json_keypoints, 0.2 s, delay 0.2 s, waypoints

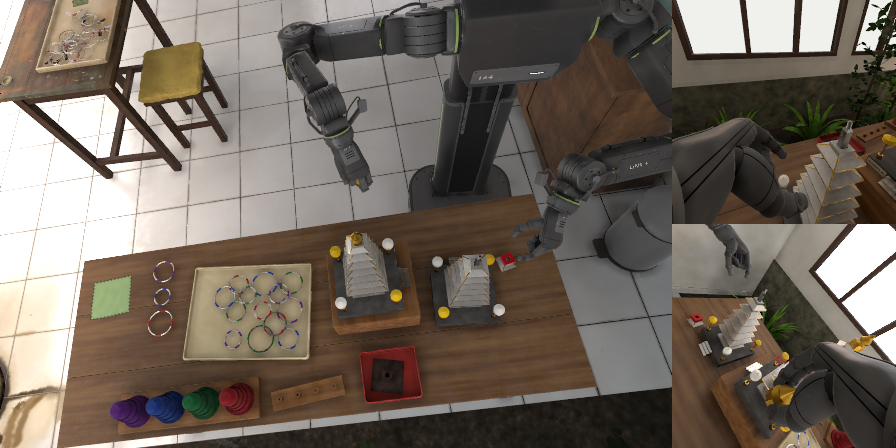R 372 -372 1172, 0 0 -100, 89 45 0, 18, tips 13 23 104, 19 53 105, 6 55 105, -9 36 47, -18 35 43. L 520 -25 1088, 7 -65 -76, -99 -11 1, 29, tips 12 -11 104, 12 -67 105, 5 -37 62, -8 -34 56, -18 -33 50. Base. Camera 892 -304 2073, -41 -13 -90, -1 99 -14
{"right": {"points": [372.1, -372.9, 1292.3, 354.7, -381.0, 1172.4, 388.8, -363.9, 1172.3], "thumb": [12.5, 23.4, 104.5], "index": [19.3, 53.4, 105.0], "middle": [5.9, 54.7, 104.6], "ring": [-8.9, 36.0, 46.6], "little": [-18.3, 35.0, 42.7]}, "left": {"points": [511.6, 53.6, 1178.9, 495.5, -27.2, 1088.3, 544.0, -21.9, 1088.1], "thumb": [12.1, -10.6, 104.3], "index": [12.3, -67.4, 105.4], "middle": [5.0, -36.6, 62.3], "ring": [-8.5, -33.7, 55.7], "little": [-18.2, -32.8, 50.1]}, "base": [0.0, 0.0, 0.000]}

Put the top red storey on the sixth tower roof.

{"right": {"points": [372.2, -372.2, 1292.3, 361.9, -377.7, 1172.3, 382.3, -367.4, 1172.3], "thumb": [13.8, 36.1, 101.2], "index": [18.4, 47.4, 102.7], "middle": [5.7, 49.0, 102.5], "ring": [-9.1, 36.3, 46.3], "little": [-17.8, 34.5, 43.1]}, "left": {"points": [461.2, 113.7, 1089.6, 446.7, 33.0, 998.7, 494.6, 39.4, 998.3], "index": [12.3, -67.5, 105.4], "middle": [4.8, -36.8, 60.6], "ring": [-8.5, -33.5, 55.8], "little": [-18.0, -32.9, 50.1]}, "base": [-0.3, 0.5, 0.000]}
